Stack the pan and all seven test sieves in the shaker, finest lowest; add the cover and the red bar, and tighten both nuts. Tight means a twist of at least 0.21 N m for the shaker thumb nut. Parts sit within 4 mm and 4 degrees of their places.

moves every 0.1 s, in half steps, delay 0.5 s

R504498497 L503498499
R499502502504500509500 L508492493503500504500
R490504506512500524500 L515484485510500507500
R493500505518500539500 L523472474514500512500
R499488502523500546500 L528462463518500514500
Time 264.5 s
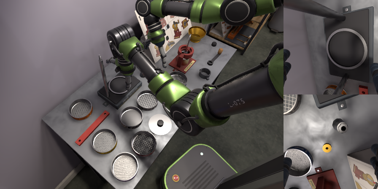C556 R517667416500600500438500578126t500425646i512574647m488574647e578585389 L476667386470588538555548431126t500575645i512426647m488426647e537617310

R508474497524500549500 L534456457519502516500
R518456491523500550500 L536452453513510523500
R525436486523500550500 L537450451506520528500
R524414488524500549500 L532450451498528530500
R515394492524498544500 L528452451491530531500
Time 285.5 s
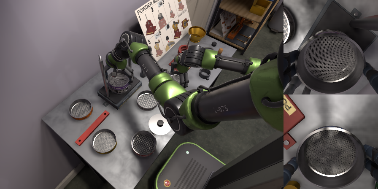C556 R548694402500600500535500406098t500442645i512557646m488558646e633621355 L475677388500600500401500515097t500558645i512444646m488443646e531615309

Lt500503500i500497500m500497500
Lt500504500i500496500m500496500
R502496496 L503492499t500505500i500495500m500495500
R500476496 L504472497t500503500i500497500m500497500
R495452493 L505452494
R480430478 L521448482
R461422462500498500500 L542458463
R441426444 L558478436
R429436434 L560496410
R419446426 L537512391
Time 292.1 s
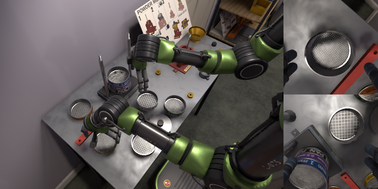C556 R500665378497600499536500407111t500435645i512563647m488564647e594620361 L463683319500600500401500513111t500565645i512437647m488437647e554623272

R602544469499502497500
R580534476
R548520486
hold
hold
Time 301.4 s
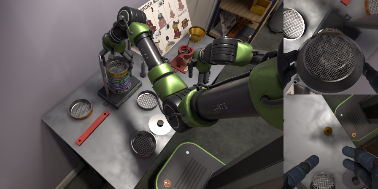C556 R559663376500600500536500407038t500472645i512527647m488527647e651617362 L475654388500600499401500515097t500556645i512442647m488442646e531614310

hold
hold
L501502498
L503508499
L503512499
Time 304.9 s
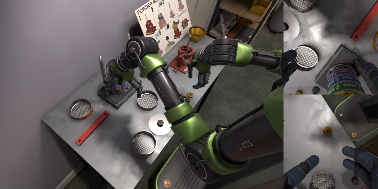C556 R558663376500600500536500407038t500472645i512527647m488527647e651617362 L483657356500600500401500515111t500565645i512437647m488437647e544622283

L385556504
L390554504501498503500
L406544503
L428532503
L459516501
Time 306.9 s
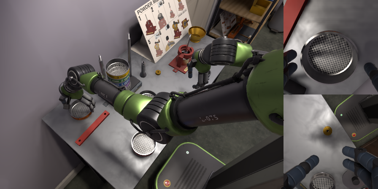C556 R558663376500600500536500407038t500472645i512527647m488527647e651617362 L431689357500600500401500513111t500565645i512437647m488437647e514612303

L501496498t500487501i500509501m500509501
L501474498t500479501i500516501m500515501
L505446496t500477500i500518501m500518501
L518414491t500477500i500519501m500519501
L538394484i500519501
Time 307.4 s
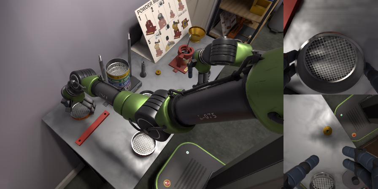C556 R558663376500600500536500407038t500472645i512527647m488527647e651617362 L431694357500600500401500513100t500559645i512441646m488442646e512610304

L565398471
L587412462500502500500
L604432455
L613442453
L616446454
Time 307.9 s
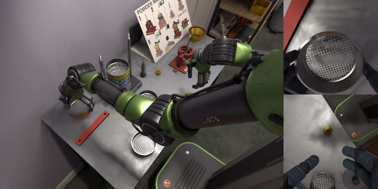C556 R558663376500600500536500407038t500472645i512527647m488527647e651617362 L432685356500600500401500513097t500556645i512442647m488442646e515613301

L618446460
L620446472
L621446484
L621446502499502497500
L619446519
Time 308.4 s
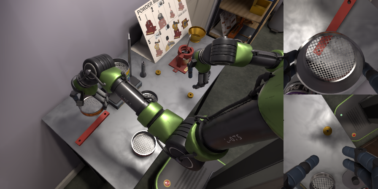C556 R558663376500600500536500407038t500472645i512527647m488527647e651617362 L453667348499600501401499514097t500556645i512442647m488442646e532620289

L607448546
L589450571
L550458598
L510468616
L470480622
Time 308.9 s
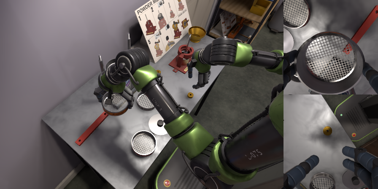C556 R558663376500600500536500407038t500472645i512527647m488527647e651617362 L479656344499600500401499514097t500556645i512442647m488442646e547623276

L447486619
L431492611
L427496602
L438504580
L453512559
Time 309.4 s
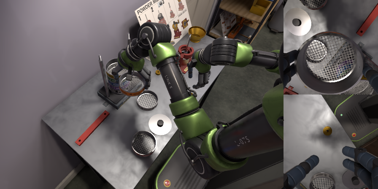C556 R558663376500600500536500407038t500472645i512527647m488527647e650617362 L491647362500600500401500515097t500556645i512442647m488442646e544622284

L474512532
L489506512
hold
hold
hold
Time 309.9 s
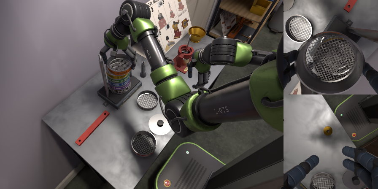C556 R558663376500600500536500407038t500472645i512527647m488527647e651617362 L477646385501600499401501515097t500556645i512442647m488442646e532615307

hold
hold
L501502498
L501506498
L501512498
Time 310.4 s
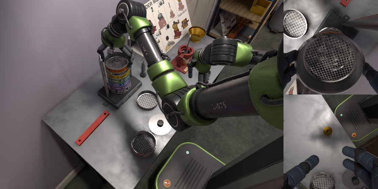C556 R558663376500600500536500407038t500472645i512527647m488527647e651617362 L475648388501600500401501515097t500556645i512442647m488442646e530613311

L501514498
L501512498
L501510498
L501506498
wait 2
Lt500489501i500510501m500510501
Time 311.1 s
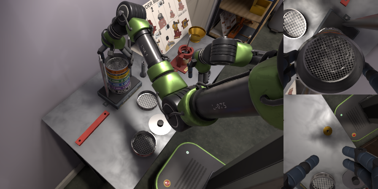C556 R558663376500600500536500407038t500472645i512527647m488527647e651617362 L475650388501600500401501515097t500556645i512442647m488442646e530614311

L501498498t500499500i500500501m500500501
Lt500502500i500498500m500498500
L501496498t500503500i500497500m500497500
Lt500504500i500497500m500497500
L502492496t500507500i500495500m500495500
L502474496t500505500i500497500m500497500
L504454493i500499500m500499500
L516448479i500501500
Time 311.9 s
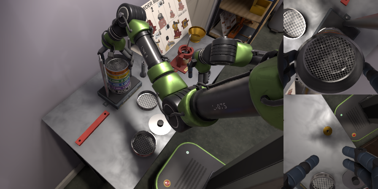C556 R558663376500600500536500407038t500472645i512527647m488527647e651617362 L475651388501600500401501515101t500558645i512440647m488440647e530614310

L534458457
L553478428
L566494408
L570512396
L567526393
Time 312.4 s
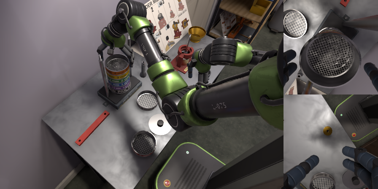C556 R558663376500600500536500407038t500472645i512527647m488527647e651617362 L475647388500600500401500515112t500565645i512436647m488436647e530614311

L559540391
L551550393
L543562396
L535572399
L529578400
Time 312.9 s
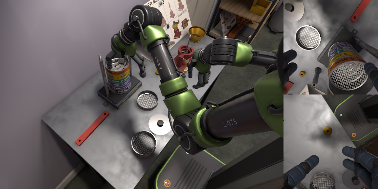C556 R558663376500600500536500407038t500472645i512527647m488527647e651617362 L487643371500600501401500515111t500565645i512437647m488436647e538619298

L527580401499498502500
L524582402
L523582404
L523582404
L524580406
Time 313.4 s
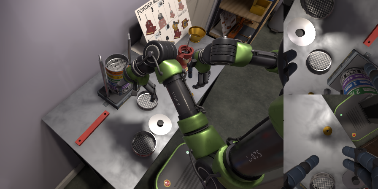C556 R558663376500600500536500407038t500472645i512527647m488527647e651617362 L497656348500600500401500515111t500565645i512437647m488436647e550623273

L521568421
L515552440500498500500
L510530464
hold
hold
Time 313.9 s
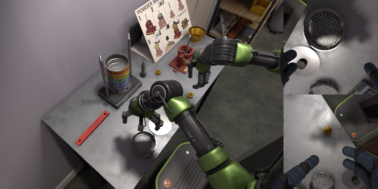C556 R558663376500600500536500407038t500472645i512527647m488527647e651617362 L502675327500600500401500514111t500565645i512437647m488436647e562619252

hold
L500520500
L500538500
L500554500
L500554500t500494501i500504500m500504500
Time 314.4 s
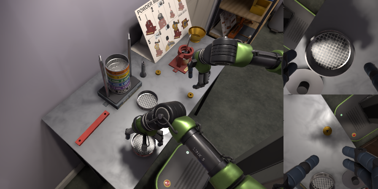C556 R558663376500600500536500407038t500472645i512527647m488527647e651617362 L504683316500600500401500513111t500565645i512437647m488436647e570615244

L501542498i500505500m500505500
L500524500t500494500m500505500
L500510500t500495500i500505500m500505500
Lt500496500i500505500m500501500
Lt500496501i500503501m500504501
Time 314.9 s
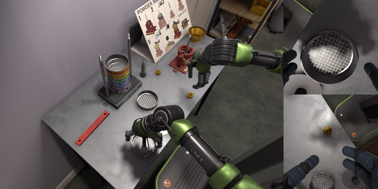C556 R558663376500600500536500407038t500472645i512527647m488527647e651617362 L504690317500600500401500513111t500565645i512437647m488437647e569615245

L500496500t500488501i500509501m500510501
L501474503t500480501i500515502m500517502
L500446504t500478500i500517501m500518501
L499414520t500478500i500518501m500519501
L499394538t500478500
L495386561500502500500i500518501
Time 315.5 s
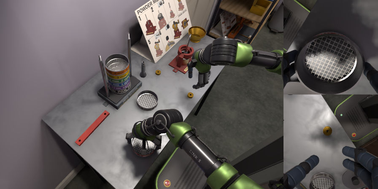C556 R558663376500600500536500407038t500472645i512527647m488527647e651617362 L504694316500600500401500513100t500558645i512442646m488441646e568616246

L494390576
L492394584
L492398588
L490400589501502498500
L485404594
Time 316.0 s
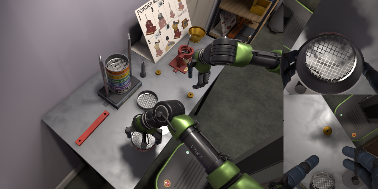C556 R558663376500600500536500407038t500472645i512527647m488527647e651617362 L504682320500600500401500513097t500556645i512442647m488442647e567616245

L476412598
L467422602
L456434606
L446446607
L437462609
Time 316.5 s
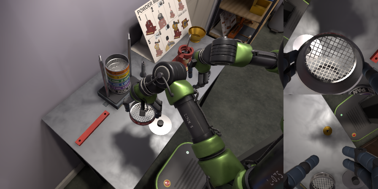C556 R558663376500600500536500407038t500472645i512527647m488527647e651617362 L502659338500600500401500514097t500556645i512442647m488442647e556621259

L429474607
L425484605
L425492601
L437504582
L453512559
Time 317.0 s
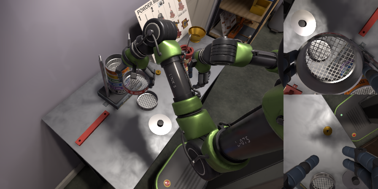C556 R558663376500600500536500407038t500472645i512527647m488527647e651617362 L494642361500600500401500515097t500556645i512442647m488442647e544622286

L474512532
hold
hold
hold
hold
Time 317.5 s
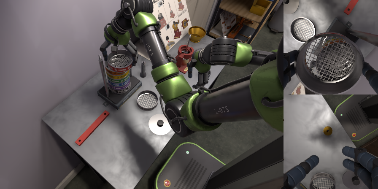C556 R558663376500600500536500407038t500472645i512527647m488527647e651617362 L478639384501600499401501515097t500556645i512442647m488442647e531614309

L499504497
L497508496
L499512497
L500512496
L502512496
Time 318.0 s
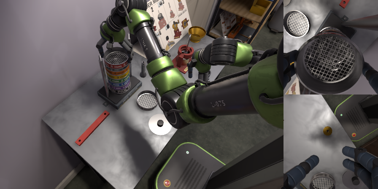C556 R558663376500600500536500407038t500472645i512527647m488527647e651617362 L475641388500600500401500515097t500556645i512442647m488442647e529613312

L502512496
hold
hold
hold
L501500498t500489501i500509501m500510501
